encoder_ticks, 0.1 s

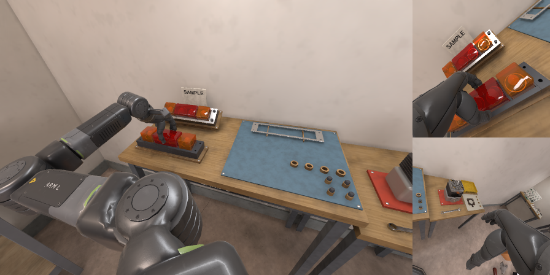R joints 122 25 -71 102 -96 107 -106, 432 -58 337, 0 0 -100, 100 0 0, 96, tips 15 -12 123, 21 106 124, 4 106 125, -13 107 122, -28 104 102. L joints 103 145 -88 109 78 -62 13, 90 689 69, 1 0 -100, -68 -74 0, 55, tips 14 -12 124, 23 -82 126, 5 -82 125, -10 -43 55, -22 -42 51. Torso joints 246. Base. Head 69 36. Camera 62 83 484, 25 76 -60, 93 -36 -8
3438,2337,1245,3204,961,3263,841,96,15,-12,123,21,106,124,4,106,125,-13,107,122,-28,104,102,3222,3697,1044,3290,2936,1343,2190,55,14,-12,124,23,-82,126,5,-82,125,-10,-43,55,-22,-42,51,246,0,0,2048,2831,2453

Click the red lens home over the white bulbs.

3439,2338,1246,3205,962,3264,841,96,15,-12,123,21,106,124,4,106,125,-13,107,122,-28,104,102,3215,3700,1060,3293,2946,1334,2190,57,14,-11,124,23,-84,126,5,-84,125,-10,-44,55,-21,-41,51,246,0,0,2048,2830,2453
